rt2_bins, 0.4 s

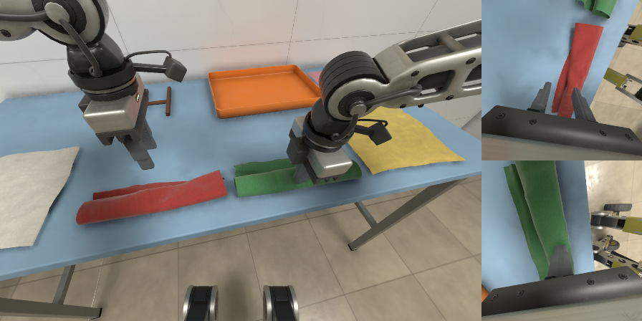R 350 -125 29, 10 2 -100, -97 -22 -10, 0. L 351 169 100, -1 0 -100, -98 -22 1, 41. Base. Head 0 49. Camera 118 0 344, 66 0 -75, 0 -100 0

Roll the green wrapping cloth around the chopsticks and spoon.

0 132 129 128 128 128 128 246 128 128 128 128 128 128 161 128 128 128 128 128
